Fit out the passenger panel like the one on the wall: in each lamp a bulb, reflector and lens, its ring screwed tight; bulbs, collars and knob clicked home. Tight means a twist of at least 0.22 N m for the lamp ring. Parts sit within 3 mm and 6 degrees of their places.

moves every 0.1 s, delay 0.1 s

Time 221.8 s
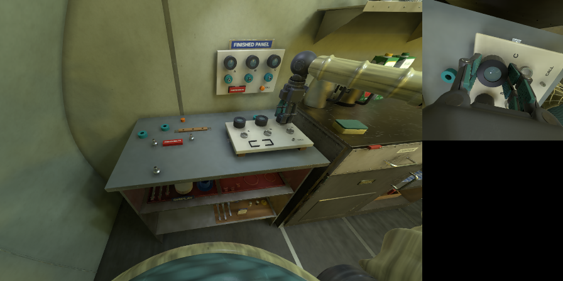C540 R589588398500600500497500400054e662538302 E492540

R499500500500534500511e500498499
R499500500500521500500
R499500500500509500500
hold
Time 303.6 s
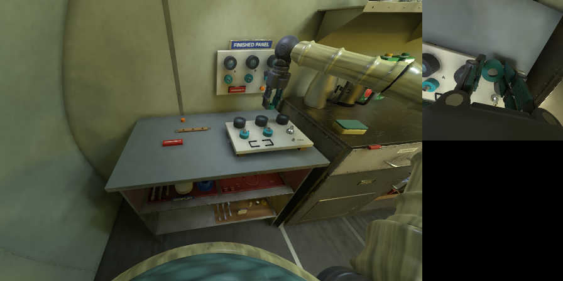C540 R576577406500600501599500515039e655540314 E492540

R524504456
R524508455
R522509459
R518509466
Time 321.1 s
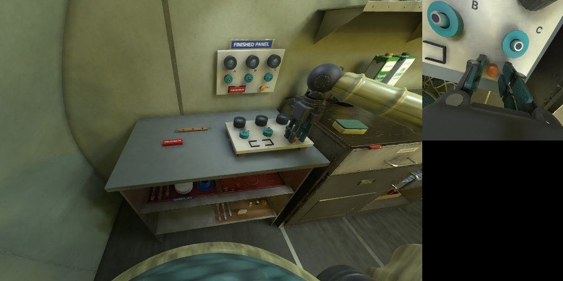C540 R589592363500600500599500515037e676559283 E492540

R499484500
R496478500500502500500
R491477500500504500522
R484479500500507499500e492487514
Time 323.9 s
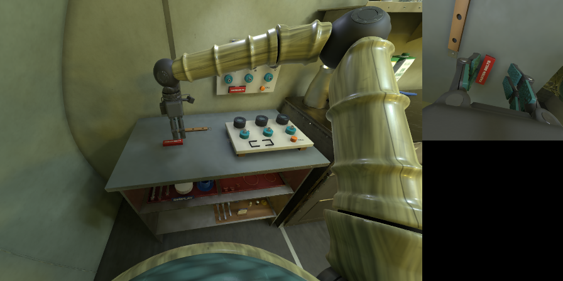C540 R464590369501600499525499403059e581508346 E492540

R482503502501507501500e483498502
R492500501
R498500500
hold
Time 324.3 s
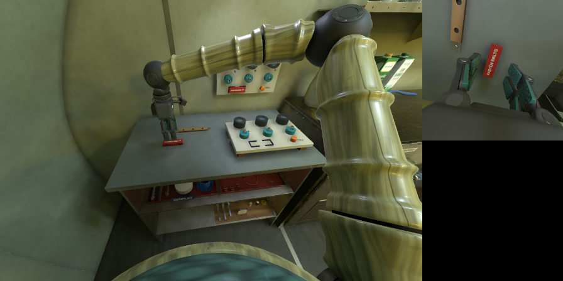C540 R457592370500600500516500401059e572507347 E492540

hold
hold
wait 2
R500501500500493500483
R500502500500486500500
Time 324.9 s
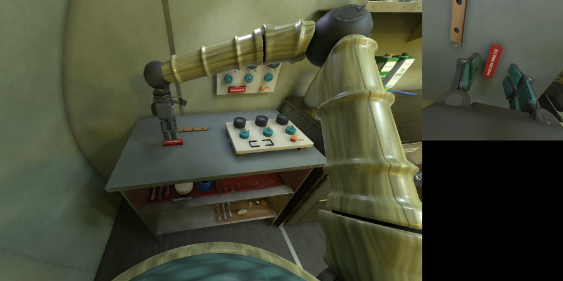C540 R457592370500600500517500402059e572507347 E492540

R500502500500484500500e502510506
R499502500500483500500
R499503500500483500500
R500502500500483500500e502509505
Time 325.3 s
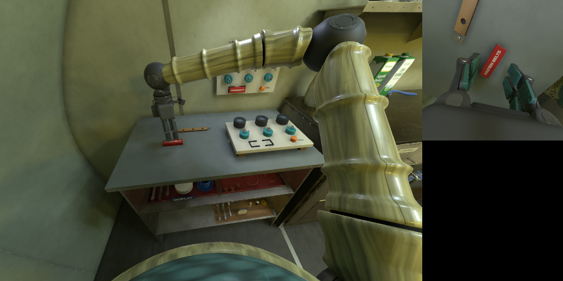C540 R457593370500600500541500409058e573511349 E492540

R500502499500483500500
R500502500500482500500
R500502500500482500500e502510505
R500502500500482500500
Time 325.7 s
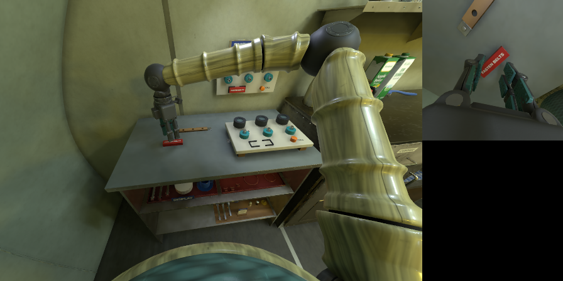C540 R457594370500600500564500423042e574514351 E492540

R500503500500482500500
R499502499500482500500e501508504
R499502499500482500500
R500502501500482500500e501509504
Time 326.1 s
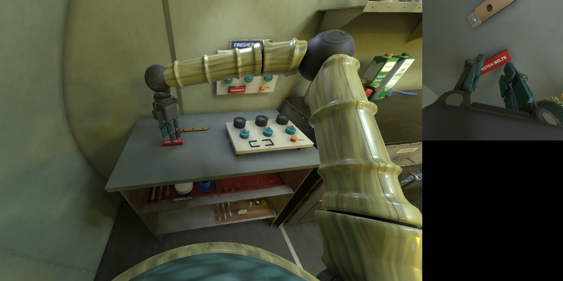C540 R457595370500600500584500446042e575518353 E492540

R500502500500482500500
R500502499500482500500e500510505
R500502500500481500500
R500503500500481500500
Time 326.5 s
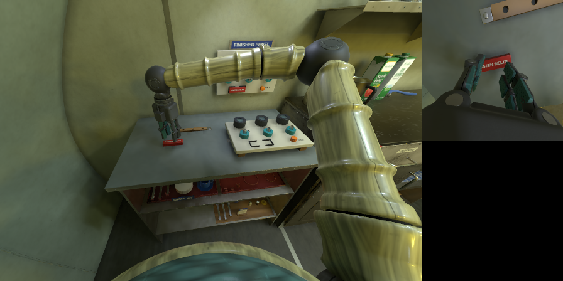C540 R457595370500600500594500467042e575521354 E492540

R500502500500481500500e501509504
R499502500500481500500
R500502500500482500500
R500502499500482500500e501508503
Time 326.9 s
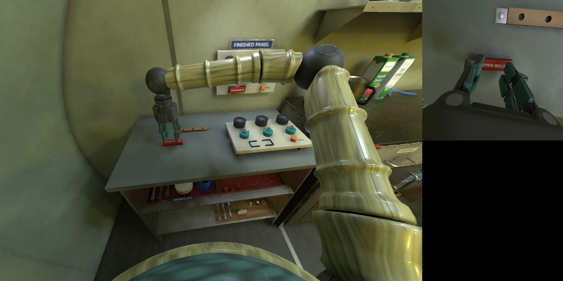C540 R457597370500600500600500499042e576525356 E492540

R500502500501481500500
R500503501501481500500
R500502500500481500500e501507503
R500502499500481500500
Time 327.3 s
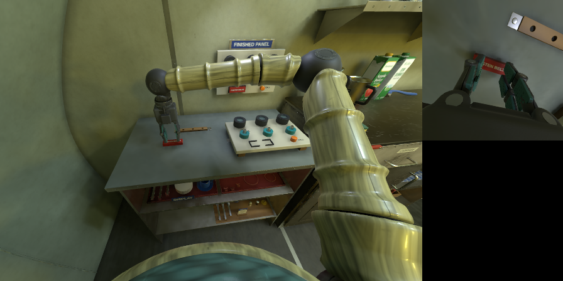C540 R457597370500600500596500527042e576528357 E492540

R500502500500481500500e501510504
R499502500500481500500
R499502500500482500500
R500502500500482500500e500508503
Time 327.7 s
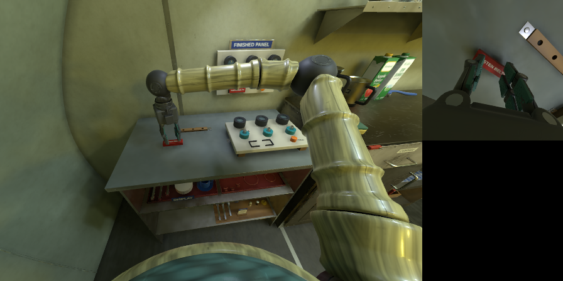C540 R457598370500600500587500550042e576531358 E492540

R500502500500481500500
R500503500500481500500
R500502500500482500500e500507502
R500502499500482500500
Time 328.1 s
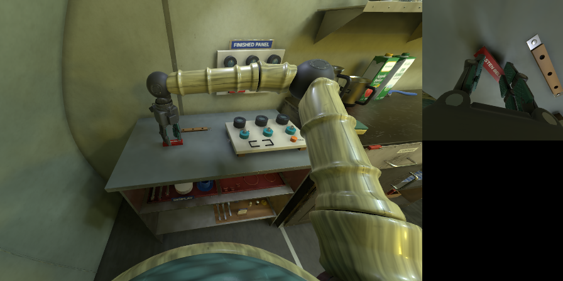C540 R457599370500600500569500572042e577534359 E492540

R500502500500482500500e500508503
R499502500500482500500
R499502500500482500500
R500502500500482500500e500507502
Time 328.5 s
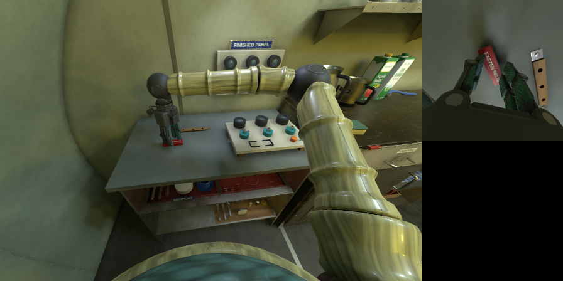C540 R457601370500600500547500588042e577538361 E492540

R500502499500482500500
R500503500500482500500
R499502500501483500500e500507502
R499502500500483500500
